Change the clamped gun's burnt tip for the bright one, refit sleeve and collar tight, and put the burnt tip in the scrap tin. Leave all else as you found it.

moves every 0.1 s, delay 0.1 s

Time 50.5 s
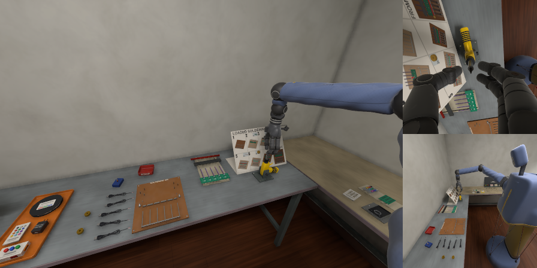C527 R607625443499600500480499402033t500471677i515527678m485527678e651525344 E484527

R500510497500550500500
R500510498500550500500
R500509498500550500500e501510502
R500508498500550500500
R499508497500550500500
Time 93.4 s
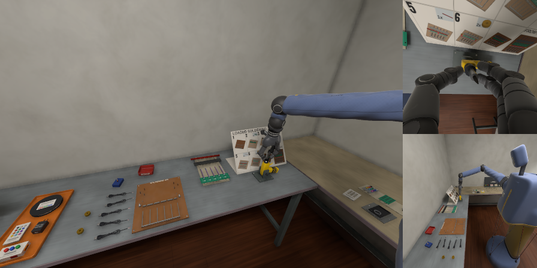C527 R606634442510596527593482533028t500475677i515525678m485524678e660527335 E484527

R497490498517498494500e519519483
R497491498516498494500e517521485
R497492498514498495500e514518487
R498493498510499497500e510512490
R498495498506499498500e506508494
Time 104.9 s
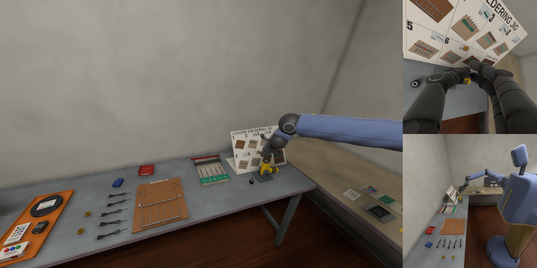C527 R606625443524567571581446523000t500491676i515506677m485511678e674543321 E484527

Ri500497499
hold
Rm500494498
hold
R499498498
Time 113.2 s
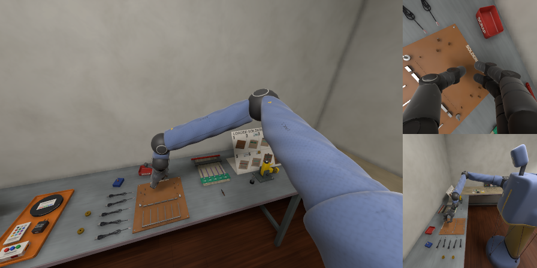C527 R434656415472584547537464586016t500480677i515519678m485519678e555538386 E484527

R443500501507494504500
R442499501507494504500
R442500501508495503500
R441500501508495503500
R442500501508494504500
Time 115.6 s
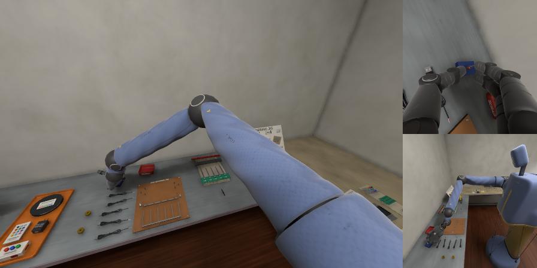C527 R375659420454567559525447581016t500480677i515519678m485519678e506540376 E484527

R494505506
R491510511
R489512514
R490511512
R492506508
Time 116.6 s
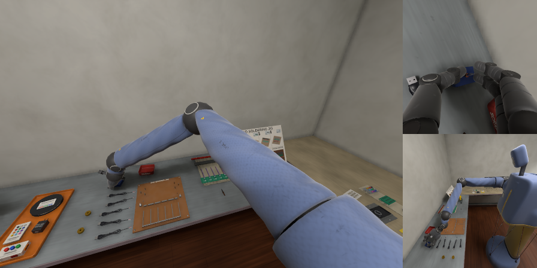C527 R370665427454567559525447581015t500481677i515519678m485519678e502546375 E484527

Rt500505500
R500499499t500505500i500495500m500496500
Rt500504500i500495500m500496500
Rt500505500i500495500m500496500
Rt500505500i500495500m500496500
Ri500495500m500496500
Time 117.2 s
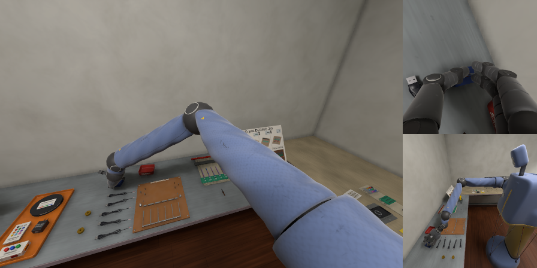C527 R370666427454567559525447581001t500489677i515511678m485513678e502546375 E484527

Rt500501500i500499500m500500501
Rt500503498i500499499m500498499
Rt500506497i500498498m500496498
Rt500507497i500496498m500494497
hold
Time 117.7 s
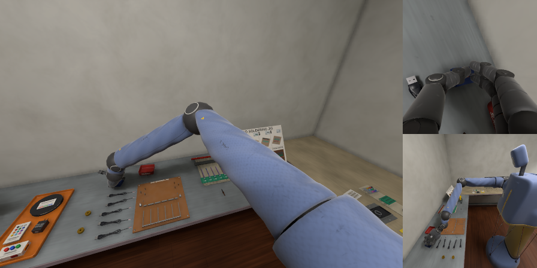C527 R370666427454567559525447581000t500492676i515507677m485512678e502546375 E484527

Rm500494497
hold
Rm500493498
hold
hold
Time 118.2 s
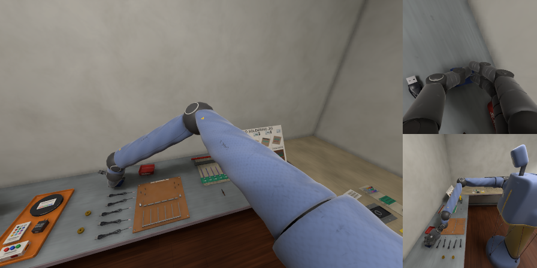C527 R370666427454567559525447581000t500492676i515506676m485512678e502546375 E484527

hold
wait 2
R500495499t500505498
R500490499t500504499m500494498
R502483499i500499500
R506478499m500495498
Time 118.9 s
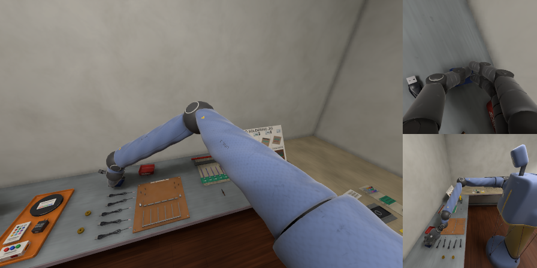C527 R370663427454567559525447581000t500492676i515506676m485511678e503544375 E484527

R518477500500502500500t500504498
R532480501500504500500
R546485502500506500500t500503499
R554487503500507500500i500499500
R558489503500507500500
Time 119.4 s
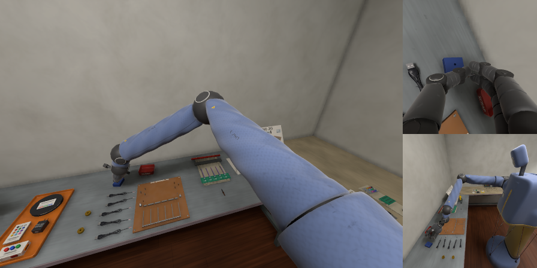C527 R385654428458567562531447579000t500492677i515507677m485511678e517534379 E484527

R557490503500507500500t500504498
R557490503500507499500m500494498
R556490503500507499500
R556488503500507499500
R557489503500508499500
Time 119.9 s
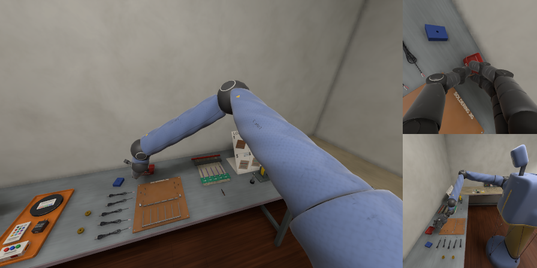C527 R415649430465566566540447574000t500492676i515507677m485511678e538527382 E484527

R556489503500508499500
R557489504500508499500
R556489503500507499500
R557489503500507499500
R557489503500507500500
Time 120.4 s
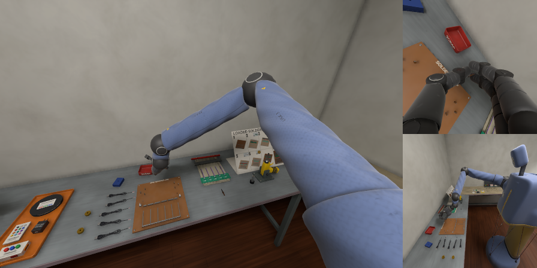C527 R445643432474566570549446569000t500492676i515507677m485511678e560521382 E484527

R556490503500508500500
R556489503500508499500
R556488503500507499500
R556488503500507499500e543492491
R558488503500508499500e542490489
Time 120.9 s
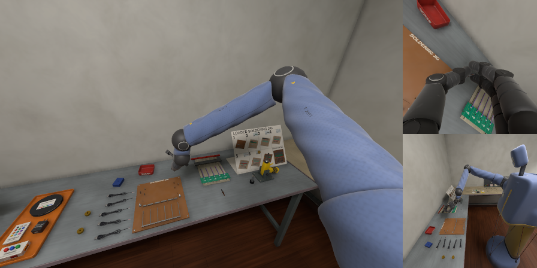C527 R475638433482566573557447563000t500492676i515507677m485511678e582517378 E484527

R557488503500508499500e543493488
R556489503500508499500e544496487
R556489503500507500500e545498485
R556488503500507500500e546499483
R557488503500507499500e547499481
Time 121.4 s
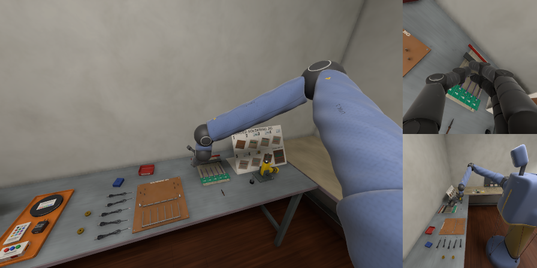C527 R505633435492566574565447555000t500492676i515507677m485511678e606513370 E484527

R556489503500507499500e545501480
R555488503500507499500e545502478
R555488503500508500500e546504476
R556488503500508500500e546504474
R556488503500507499500
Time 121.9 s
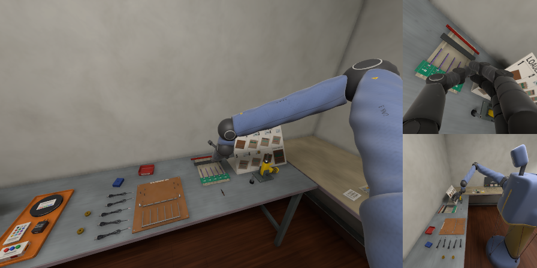C527 R535628437501567575571447546000t500492676i515507677m485511678e629513358 E484527

R556488502500507499500
R555488503501507499500e542510471
R554488503501507500500e543519470
R553488503500507500500e546536470
R554489502500507499500e548550469
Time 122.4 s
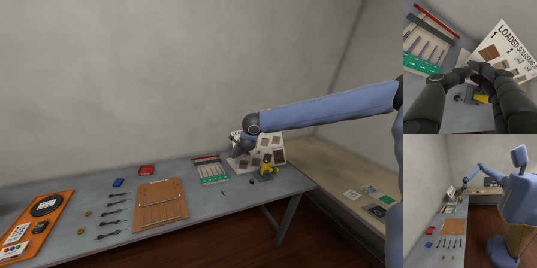C527 R564622439510566574576447537000t500492676i515507677m485511678e653522342 E484527

R556489503500508499500e543545468
R557488504501508499500e536532467
R554487503501507499500e530520467
R551488503501507500500e527516467
R546491502501506500500e521514473
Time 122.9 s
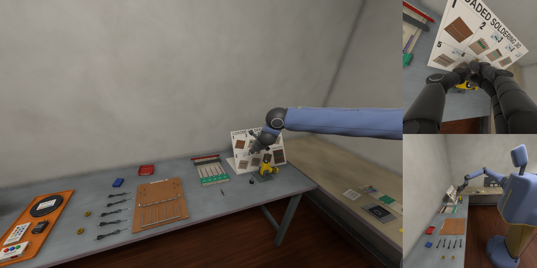C527 R593617441519567572580446528000t500492676i515507677m485511678e670537325 E484527

R533498501500505499500
R519503501
R507505500
R501504499
R498501498
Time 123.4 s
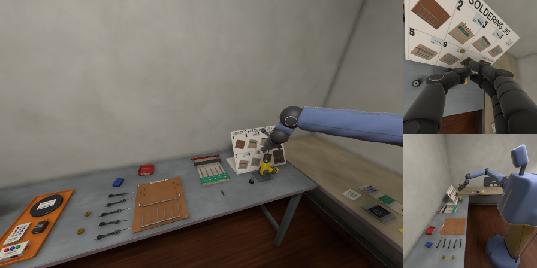C527 R606618442524567571581446524000t500492676i515507677m485511678e674540320 E484527

hold
hold
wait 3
R498497498
hold
hold
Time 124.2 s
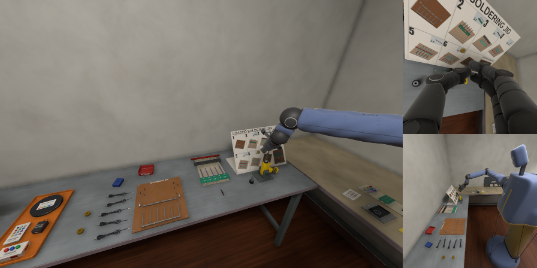C527 R606618442524566571581446523000t500492676i515507677m485511678e674540321 E484527

hold
R498499499
R498500499
R498501499
R499500499
R499499499
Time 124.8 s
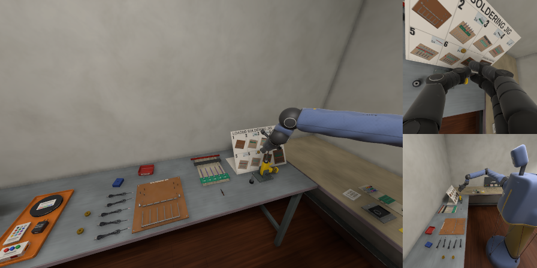C527 R606619442524566571581446523000t500492676i515507677m485511678e673540321 E484527

R499499499
R499499499
R500499499
R500499499
R500499499
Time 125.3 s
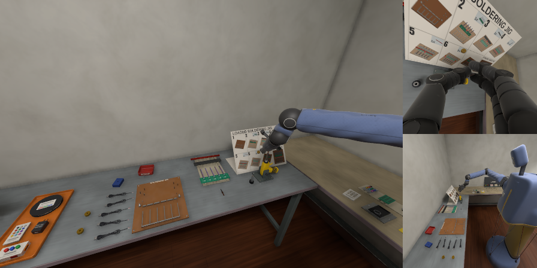C527 R606620442524566571581446523000t500492676i515507677m485511678e673541321 E484527

R499500499
hold
hold
hold
R499500498
R499502498500500501500t500503499
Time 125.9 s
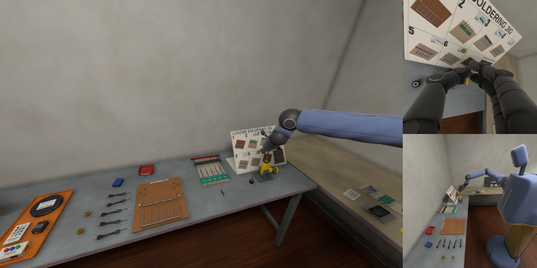C527 R606620443524566571581446523000t500492676i515507677m485511678e673541321 E484527

R499505499
R499507499
R499507499
R499506498
R499503498
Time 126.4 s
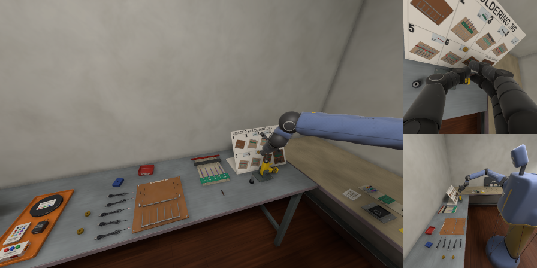C527 R606624443523567571581447523000t500491677i515506677m485511678e674542321 E484527

hold
Rm500495498
hold
Rt500502499m500496498
Rt500501500m500499500
Rt500499500i500501500m500501500
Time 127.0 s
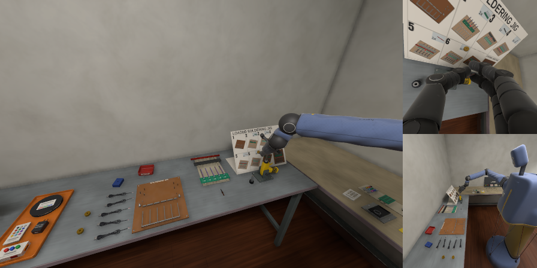C527 R606625442523567571581447523000t500491677i515506677m485511678e674542321 E484527

Rt500498500i500503500m500502500
Rt500497500i500504500m500503500
Rt500496500i500505500m500504500
Rt500491500i500509501m500508500
Rm500504500
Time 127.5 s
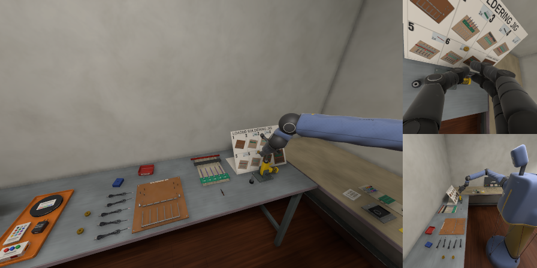C527 R606625442523567571581447523004t500487677i515511677m485515678e674542321 E484527

Ri500506501
hold
hold
hold
R499493497t500496500i500504500m500504500
R498487494
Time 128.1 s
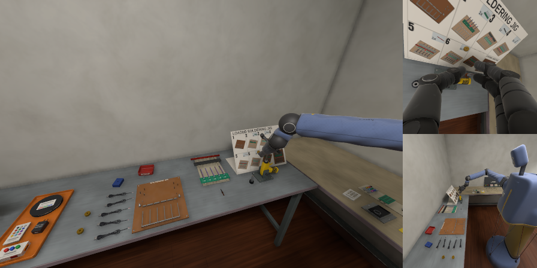C527 R606625442523567571581447523016t500480677i515518678m485519678e674542321 E484527

R494478489499500500500
R491475485i500502500
R485485482497499501500e499493500
R480504480495499502500e496494505
R476523480494498503500e494498509
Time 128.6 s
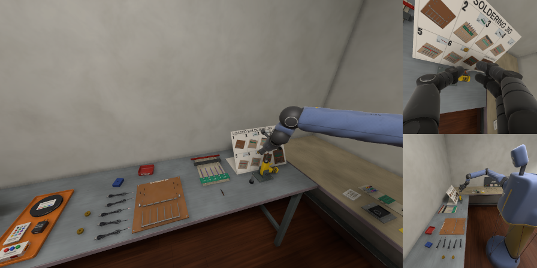C527 R601618436521569569582449526024t500476677i515523678m485523678e673539321 E484527

R475537481493497503500
R476544482492497504500
R476546481491496504500
R476545481492496504500e493507511
R477543483492497504500
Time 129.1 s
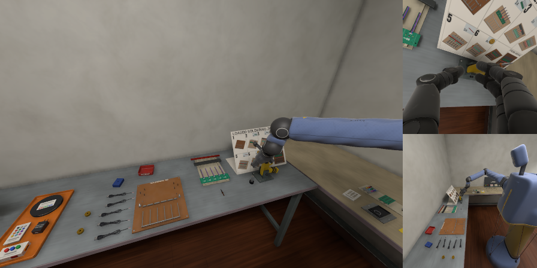C527 R589639427514579560583458536024t500476677i515523678m485523678e669541328 E484527

R481538488494497503500
R486532494495498502500
R493521499e500514502
R497510502499499501500e504515497
hold
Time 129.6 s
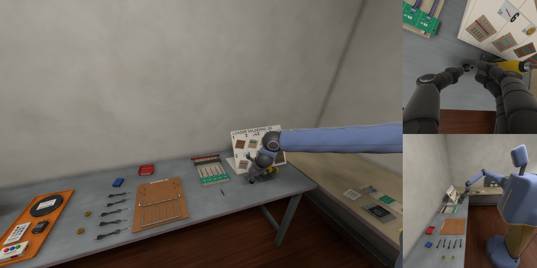C527 R582656423509584554583464542024t500476677i515523678m485523678e666546333 E484527

hold
hold
hold
R500502501
R501507504
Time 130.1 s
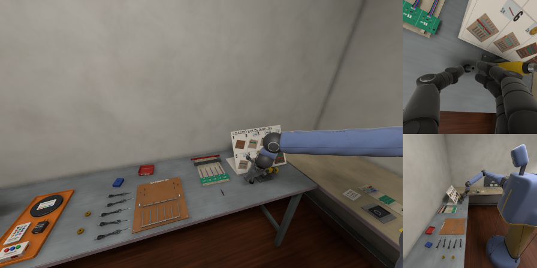C527 R582657424509584554583464543024t500476677i515523678m485523678e666547333 E484527

R501513508
R502515510
R501513509
R501509506
R500503502
